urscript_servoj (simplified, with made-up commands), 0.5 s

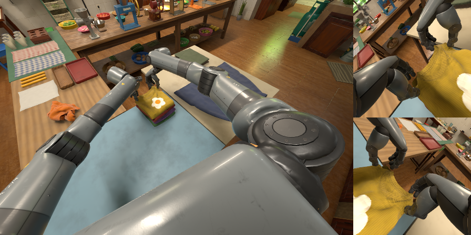R joints 64 32 -56 47 81 -59 -16, 731 -182 111, -20 -4 -98, 78 60 -18, 35, tips 17 21 123, 26 73 125, 6 73 125, -15 73 121. L joints 61 10 -54 54 39 -65 47, 696 -44 107, -19 -6 -98, -97 13 18, 34, tips 17 -22 124, 26 -72 125, 6 -72 125, -15 -73 121. Torso joints 675. Base. Camera 113 -33 657, 49 -25 -83, -46 -89 0
right: servoj([1.1175, 0.5582, -0.9714, 0.8118, 1.4200, -1.0327, -0.2813])
right: rq_move(161)
right: set_thumb([0.017, 0.021, 0.123])
right: set_index([0.026, 0.073, 0.125])
right: set_middle([0.006, 0.073, 0.125])
right: set_ring([-0.015, 0.073, 0.121])
left: servoj([1.0658, 0.1676, -0.9507, 0.9413, 0.6828, -1.1313, 0.8208])
left: rq_move(165)
left: set_thumb([0.017, -0.022, 0.124])
left: set_index([0.026, -0.072, 0.125])
left: set_middle([0.006, -0.072, 0.125])
left: set_ring([-0.015, -0.073, 0.121])
set_torso([0.675])
set_base([0.000, 0.000, 0.0000])

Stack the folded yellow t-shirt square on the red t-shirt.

right: servoj([1.0364, 0.7784, -0.9328, 1.1573, 1.4397, -0.9492, -0.1813])
right: rq_move(149)
right: set_thumb([0.017, 0.019, 0.124])
right: set_index([0.026, 0.074, 0.125])
right: set_middle([0.006, 0.075, 0.125])
right: set_ring([-0.015, 0.076, 0.121])
left: servoj([0.9939, 0.3196, -0.9540, 1.2725, 0.5628, -1.1776, 0.9520])
left: rq_move(149)
left: set_thumb([0.017, -0.019, 0.124])
left: set_index([0.026, -0.075, 0.125])
left: set_middle([0.006, -0.075, 0.125])
left: set_ring([-0.015, -0.076, 0.121])
set_base([0.000, 0.000, -0.0005])
